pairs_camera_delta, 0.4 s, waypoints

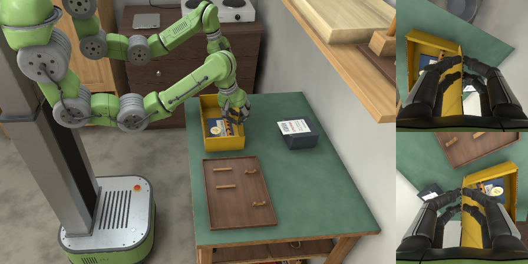R 147 -50 1080, 33 58 74, -91 -3 42, 0, tips 18 -6 146, 18 7 146, -18 7 146, -18 -6 146. L 121 -274 1319, 35 75 57, 84 -51 16, 0, tips 18 6 146, 18 -7 146, -18 -7 147, -18 6 146. Base. Camera 894, 0 -73 -68

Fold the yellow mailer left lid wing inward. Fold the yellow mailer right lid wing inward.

R: position x=-19 y=+1 z=+7 rotation rx=+5.7 ry=+12.3 rz=+12.4 thumb thumb_x=+0 thumb_y=+19 thumb_z=-11 index index_x=+0 index_y=-27 index_z=-16 middle middle_x=+0 middle_y=-26 middle_z=-16 ring ring_x=+0 ring_y=+26 ring_z=-16 | L: position x=-17 y=+9 z=-3 rotation rx=-5.6 ry=-12.6 rz=-12.0 grip=+1 thumb thumb_x=+0 thumb_y=-20 thumb_z=-11 index index_x=+0 index_y=+27 index_z=-16 middle middle_x=+0 middle_y=+28 middle_z=-17 ring ring_x=+0 ring_y=-26 ring_z=-16 | base forward=+0 left=+0 turn_left=+0.0
